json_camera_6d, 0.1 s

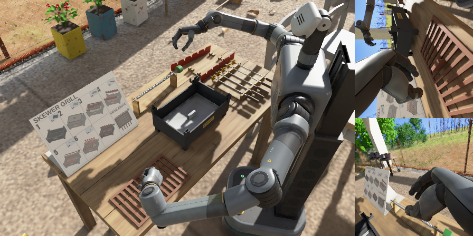R 13 -348 1510, -38 92 0, -91 -38 15, 24, tips 17 27 124, 25 67 125, 6 67 124, -14 68 121. L -130 249 1201, -60 21 77, -53 62 -58, 26, tips 17 -25 124, 25 -68 125, 6 -68 125, -13 -40 67. Base. Camera 1165, -1 -68 -73
{"right": {"position": [0.013, -0.348, 1.510], "rotation": [-0.145, -0.055, -0.988, -0.913, -0.378, 0.155], "gripper": 0.024, "thumb": [0.017, 0.027, 0.124], "index": [0.025, 0.067, 0.125], "middle": [0.006, 0.067, 0.124], "ring": [-0.014, 0.068, 0.121]}, "left": {"position": [-0.130, 0.249, 1.201], "rotation": [0.601, 0.753, 0.266, -0.527, 0.625, -0.576], "gripper": 0.026, "thumb": [0.017, -0.025, 0.124], "index": [0.025, -0.068, 0.125], "middle": [0.006, -0.068, 0.125], "ring": [-0.013, -0.040, 0.067]}, "base": [0.000, 0.000, 0.000]}

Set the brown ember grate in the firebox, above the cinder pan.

{"right": {"position": [0.013, -0.348, 1.510], "rotation": [-0.145, -0.055, -0.988, -0.913, -0.378, 0.155], "gripper": 0.024, "thumb": [0.017, 0.026, 0.123], "index": [0.025, 0.067, 0.125], "middle": [0.006, 0.068, 0.124], "ring": [-0.015, 0.067, 0.121]}, "left": {"position": [-0.108, 0.255, 1.224], "rotation": [0.565, 0.803, 0.190, -0.634, 0.570, -0.523], "gripper": 0.026, "thumb": [0.017, -0.025, 0.124], "index": [0.025, -0.068, 0.125], "middle": [0.006, -0.068, 0.125], "ring": [-0.013, -0.040, 0.066]}, "base": [0.000, 0.000, 0.000]}
